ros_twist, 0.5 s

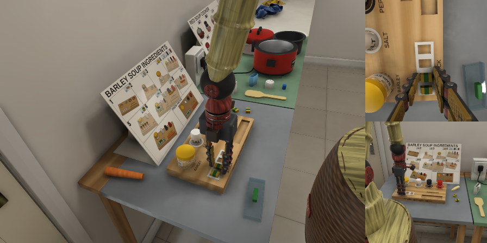R 457 -49 55, -1 0 -100, -99 13 1, 32. Camera 343 437 618, 32 -72 -62, -94 -34 -9

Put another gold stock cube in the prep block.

twist: {linear: {x: 0.001, y: -0.047, z: 0.039}, angular: {x: -0.11, y: -0.07, z: -0.04}}
gripper: {position: 0.032}
